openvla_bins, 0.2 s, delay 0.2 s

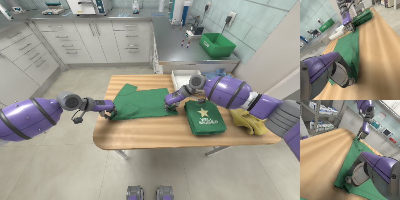R 119 55 596, 0 62 78, -100 3 -3, 0, tips 15 37 124, 16 60 125, 6 44 73, -10 40 65. L -219 89 571, 1 62 79, -85 42 -32, 6, tips 15 -31 124, 15 -62 125, 6 -43 75, -10 -40 66. Base. Head 0 52. Camera 1319, 0 -62 -78

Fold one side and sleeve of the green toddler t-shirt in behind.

128 128 128 128 128 128 7 128 128 128 128 128 128 128 128 128 128 128 128 128 122 121 128 130 131 24 128 129 128 128 126 128 128 128 128 128 128 128 128 128 128 128 128
